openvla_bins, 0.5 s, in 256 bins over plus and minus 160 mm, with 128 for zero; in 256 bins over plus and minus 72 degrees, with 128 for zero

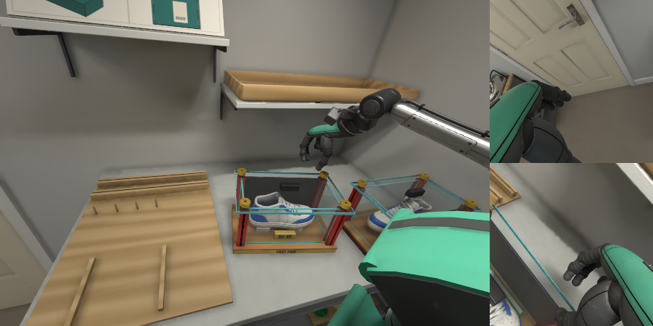R 193 -4 578, -9 85 52, -43 -51 75, 37, tips 15 21 124, 24 73 125, 7 73 126, -10 40 66, -22 39 59. L -579 64 -62, -9 85 52, 66 44 -61, 96, tips 15 12 123, 21 -106 124, 4 -106 125, -13 -107 122, -28 -104 102. Base. Head -42 26. Camera 494, 9 -85 -52

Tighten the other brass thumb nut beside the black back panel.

41 128 122 130 106 113 99 128 128 128 128 128 128 128 128 128 128 128 128 128 128 128 128 128 128 128 128 128 255 128 128 128 128 128 128 128 128 128 128 128 128 128 128 128 128 128 128 128 128
